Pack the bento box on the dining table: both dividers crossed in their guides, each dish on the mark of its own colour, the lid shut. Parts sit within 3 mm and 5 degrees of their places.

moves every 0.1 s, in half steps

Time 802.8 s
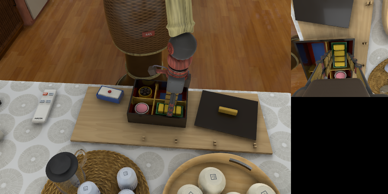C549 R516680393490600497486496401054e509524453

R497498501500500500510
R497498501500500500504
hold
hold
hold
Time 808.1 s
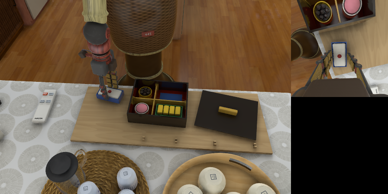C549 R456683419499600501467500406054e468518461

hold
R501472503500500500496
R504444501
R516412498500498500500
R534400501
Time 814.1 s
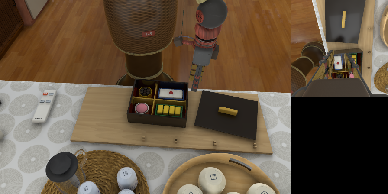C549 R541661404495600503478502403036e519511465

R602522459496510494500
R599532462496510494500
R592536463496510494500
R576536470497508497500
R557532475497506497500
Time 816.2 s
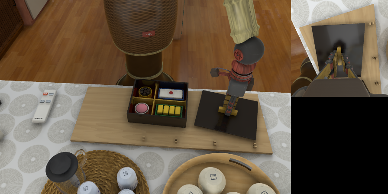C549 R571685392500600500468500405013e536537454

hold
R497472501
R495444502500500500495
R484410502
R464396509500498500500
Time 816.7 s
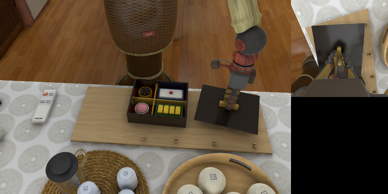C549 R569674393500600500468500405013e534530457

R437402514500494500500
R412420517502492501500
R393448520502492501500
R384466521502492501500
R381484524502492501500
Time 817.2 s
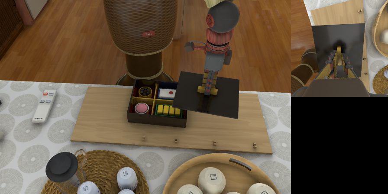C549 R545660397501600501474501403013e520513463

R381494524499492502500
R381504524499492502500
R381512524499490502500
R386518522502490501500
R395522521502492501500
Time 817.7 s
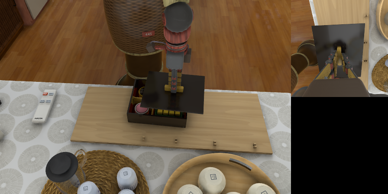C549 R517663403501600501482501402013e505509464

R414522516499494502500
R437520514499496502500
R464518509
R483516506
R496508500
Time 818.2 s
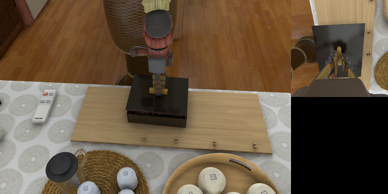C549 R505668405500600501485501401013e498511462

hold
R500496500
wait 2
R501500503
R504506501497498501500
R504510501
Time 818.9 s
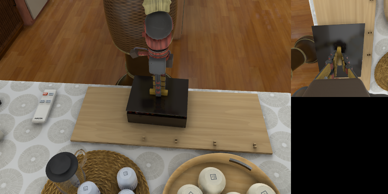C549 R506670405500600500485500401013e499512461

R501508503
R499508502
R497508501
R497508501
R497506501
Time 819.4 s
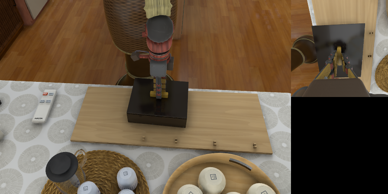C549 R506673405500600500485500401013e499514460

R499500502
R499496502
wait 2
R499496502500500500510
R499496502500500500509
hold
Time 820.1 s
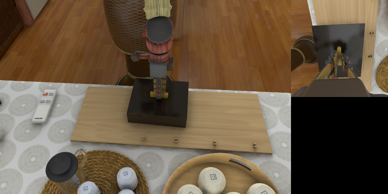C549 R506673405500600500485500401013e499514460

hold
hold
hold
R497486501
R497468501
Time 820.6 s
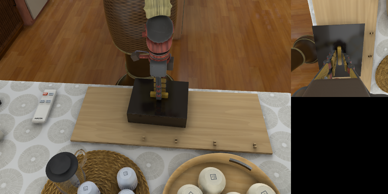C549 R506672405500600500485500401022e499514460

R499440504498500499538
R498416510
R496402520500500500500
R493404534
R492420546
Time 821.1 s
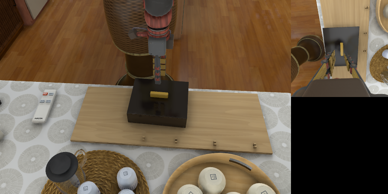C549 R505651409500600499485499401037e497500472

R491438550
R492456542
R495470530
R497482518
hold
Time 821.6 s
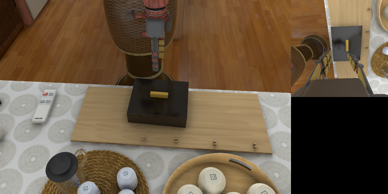C549 R504643417500600499485499401060e496492483

hold
hold
hold
hold
hold
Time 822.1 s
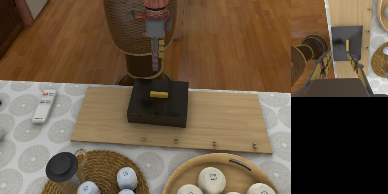C549 R504643417500600500485500401060e496492483

hold
hold
hold
hold
hold
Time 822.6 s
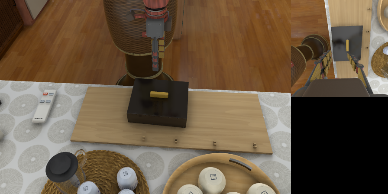C549 R504643417500600500485500401060e496492483

done
